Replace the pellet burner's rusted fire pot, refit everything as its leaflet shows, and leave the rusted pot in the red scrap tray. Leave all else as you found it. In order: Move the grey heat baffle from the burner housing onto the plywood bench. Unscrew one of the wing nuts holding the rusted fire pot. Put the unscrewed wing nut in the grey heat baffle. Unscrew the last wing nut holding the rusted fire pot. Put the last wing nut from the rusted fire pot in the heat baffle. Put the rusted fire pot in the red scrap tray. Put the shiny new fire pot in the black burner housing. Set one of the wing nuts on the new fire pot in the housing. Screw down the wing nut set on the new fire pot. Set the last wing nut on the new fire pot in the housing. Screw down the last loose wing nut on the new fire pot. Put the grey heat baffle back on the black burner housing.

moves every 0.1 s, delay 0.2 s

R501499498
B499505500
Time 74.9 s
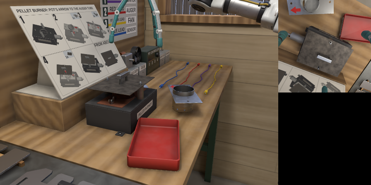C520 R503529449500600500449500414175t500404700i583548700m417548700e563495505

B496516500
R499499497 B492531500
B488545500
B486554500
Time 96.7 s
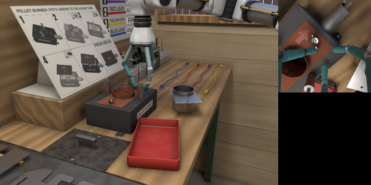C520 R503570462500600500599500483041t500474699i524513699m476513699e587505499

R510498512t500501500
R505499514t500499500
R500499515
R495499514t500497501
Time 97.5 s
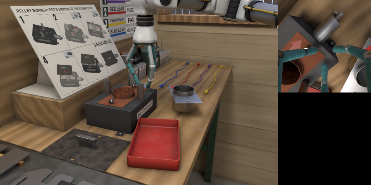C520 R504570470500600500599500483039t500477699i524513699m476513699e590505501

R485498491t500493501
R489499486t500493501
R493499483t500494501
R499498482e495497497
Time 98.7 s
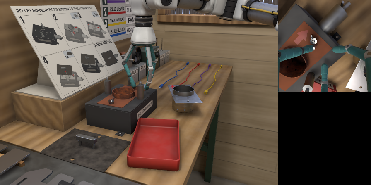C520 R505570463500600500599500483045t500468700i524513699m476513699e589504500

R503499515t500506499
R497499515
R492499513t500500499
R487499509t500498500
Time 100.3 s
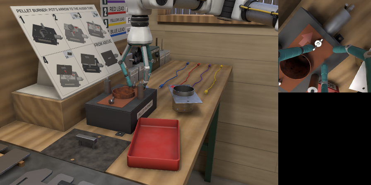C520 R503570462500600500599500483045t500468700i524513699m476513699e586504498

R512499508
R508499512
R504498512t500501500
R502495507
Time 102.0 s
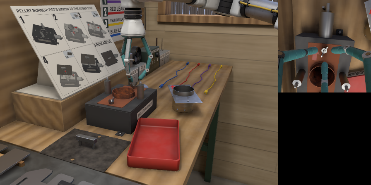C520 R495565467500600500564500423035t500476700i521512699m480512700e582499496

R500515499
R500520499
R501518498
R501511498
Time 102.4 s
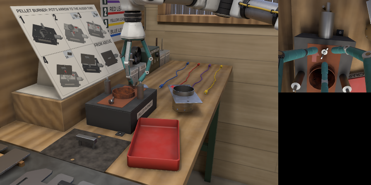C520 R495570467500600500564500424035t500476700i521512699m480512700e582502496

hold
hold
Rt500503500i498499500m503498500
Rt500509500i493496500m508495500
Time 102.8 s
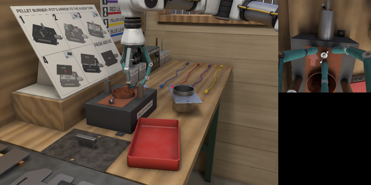C520 R495572467500600500564500424035t500476700i521512699m480512700e582503496

Rt500512500i490494500m510494500
Rt500504498i494497498m506497498
Rt500501500i499499500m501499500
Ri501500500m500499500
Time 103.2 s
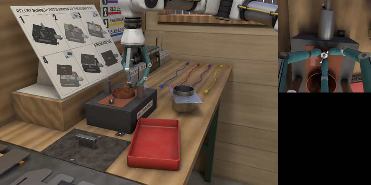C520 R495572467500600500564500424015t500486699i512507699m489507699e582503496

Rt500507499i493495498m508495498
Rt500513495i484491494m516491493
Rt500499500i499499501m499501500
Rt500505499i496497499m505497499
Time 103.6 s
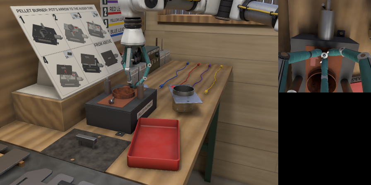C520 R495572467500600500564500424010t500488698i510507698m491505698e582503496

Rt500511497i488492495m513493495
R501498499500497500500t500517494i482488491m520489491
R501497499500493500500t500515494
R501497499500489500500
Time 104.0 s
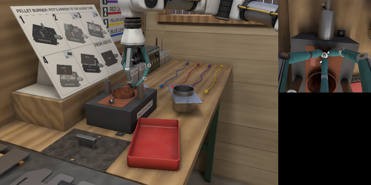C520 R495572467500600500566500425009t500489699i510506698m492504698e582503496

R501497499500486500500
R501497499500485500500
R501497499500485500500
R501497499500486500500e501498500
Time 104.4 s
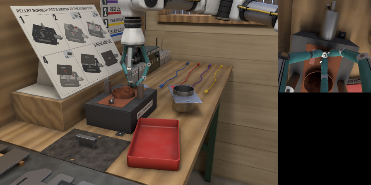C520 R495571467500600500575499434009t500489698i510507698m492504698e582504496

R500497499500488500500
R500496499500490500500
R501495499501493500500i483486491m519491492
R501494499501495500500
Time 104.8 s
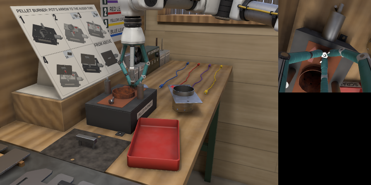C520 R495571467500600499584499446009t500489698i509507698m492504698e582503496

R501491498
R501488499
R500487498
R500486498
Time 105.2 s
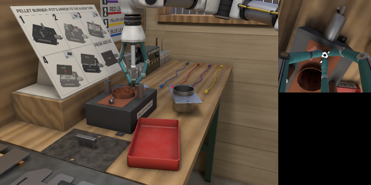C520 R495568467500600500587500450009t500489698i511506698m493505698e582502496

R500486498
hold
hold
hold
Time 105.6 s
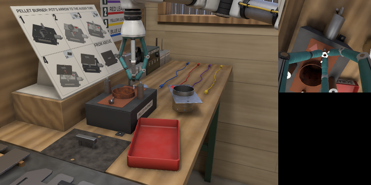C520 R495564467500600500587500450009t500489698i511506698m493505698e582500496

hold
R499486491500499500500
R496476481500498500500
R492478464500495501500
R489490449500492500500t500513495i481488491m516490492e478493484
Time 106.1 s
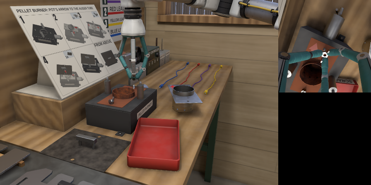C520 R495562466500600500587500451009t500489698i511506698m493505698e581499495

R488502439500490500500e472496480
R486506435500490500500e469499477
R486508433500490500500e468502475
R486508433499490500500e466504472
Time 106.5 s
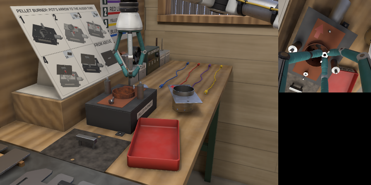C520 R491560447500600500592500460009t500488698i510506698m492504698e572496488

R487509434500490500500e467503470
R487509435500490500500e467502467
R487509434500490501500
R487509434499490501500i481487491m517492493
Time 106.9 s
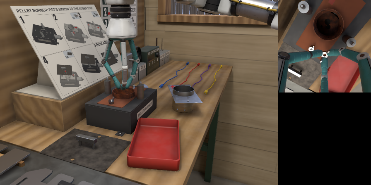C520 R486563425501600500596500471009t500488698i510506698m492504698e560497477

R486511435499490500500
R487514438499490500500e471507460
R488521443500491500500
R490528451500493501500
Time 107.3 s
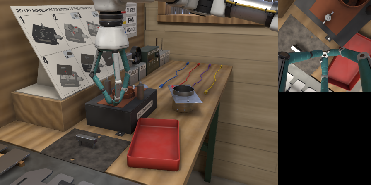C520 R481567403501600500599499483009t500489698i510506698m493504698e549499464

R493537462500494501500
R495542472
R497542483
R499538490500499501500
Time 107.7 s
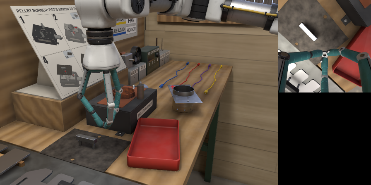C520 R477578389501600500600499490009t500489698i510506698m493504698e542505454

R500529495e497515497
R501519498t500510497i486490493m512493495
R500510498t500503499i495497498m504498498
R501504499t500499500i501500500m499500500
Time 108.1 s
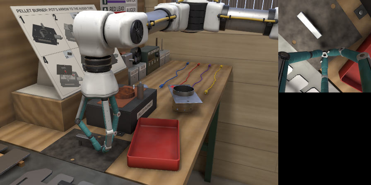C520 R477589387500600500600500491009t500489698i511506698m493504698e541511453

Rt500499500i501501500m499501500
Rt500499500i502501500m499501500
Rt500498500i502501500m498501500
Rt500494500i505502500m493504500
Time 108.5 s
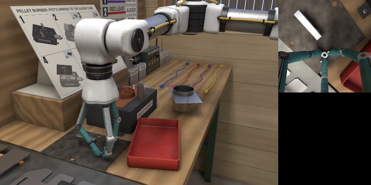C520 R477591387500600500600500491013t500486699i512507699m491506698e541511453

R500499499t500492500i506503500m491505500
Rt500494501i505503501m492504501
Rt500497501i503502501
Rm498501501
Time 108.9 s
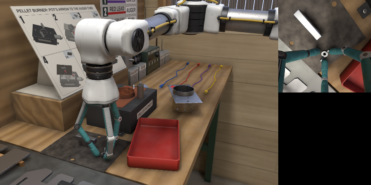C520 R477591387500600500600500491028t500479699i518510699m483510698e541511453

Rt500499500i501501500
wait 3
R500484499t500497500i502501500m497502500
R500469500500501500500t500496500i504502500m496503500
R500453508500508500500
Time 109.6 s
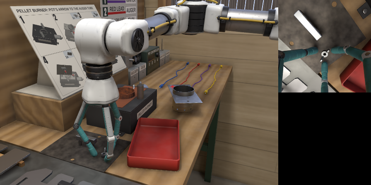C520 R477589387500600500600500491037t500475700i521512700m479512700e541511453

R501449519500516499500i502501500m498501500e509473511
R501453535500528499500e514471519
R501461546500538500500
R502467554500545500500
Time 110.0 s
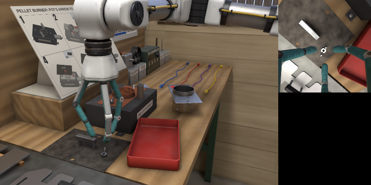C520 R477574392500600500597500476042t500473700i524514700m476514700e544502456

R502470556500547500500
R501471557500548499500e522482526
R501475554501546499500
R501492541501535499500
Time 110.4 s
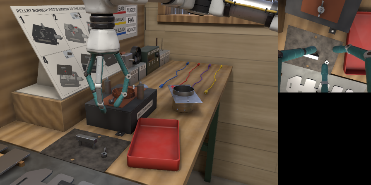C520 R477563414500600499565500424042t500473700i524514700m476514700e552496467

R501511526501523499500
R500517512
hold
hold
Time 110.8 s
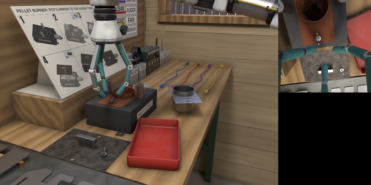C520 R477565424500600500543499410042t500473700i524514700m476514700e556495472

hold
R500505498
R500511498
R501515498
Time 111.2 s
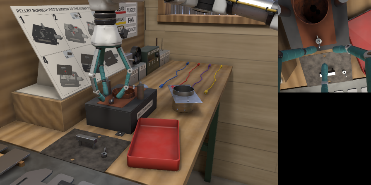C520 R477565424500600500543500410042t500473700i524514700m476514700e556495472

R501514498
R502510494
R504505491
R507500489
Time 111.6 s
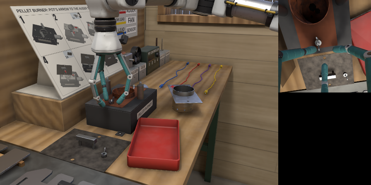C520 R478571423500600500543500410042t500473700i524514700m476514700e555498472

R510498490e503496502
R513498492
R515499495
R515499500t500504499
